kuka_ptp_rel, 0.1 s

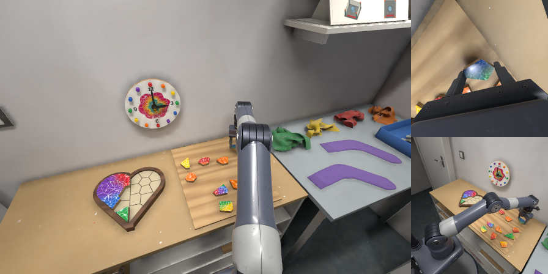R joints 26 73 27 0 81 -1, 659 -287 54, -1 0 -100, -41 -91 0, 67. Torso joints 472. Base. Camera 23 124 710, 73 -26 -63, -34 -94 0

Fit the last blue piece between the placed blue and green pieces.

PTP_REL {A1 0.01, A2 -0.34, A3 0.37, A4 0.00, A5 -0.04, A6 -0.01}
GRIP(57.0)
